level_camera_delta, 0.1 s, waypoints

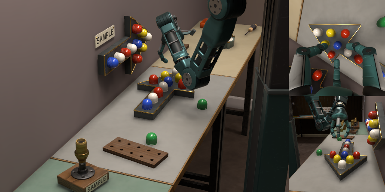R 133 716 2027, 10 96 26, -35 28 -90, 57, tips 0 -37 153, 32 18 152, -32 18 152. Base. Camera 887, 0 41 91, 100 0 0

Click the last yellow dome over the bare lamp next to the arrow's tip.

done
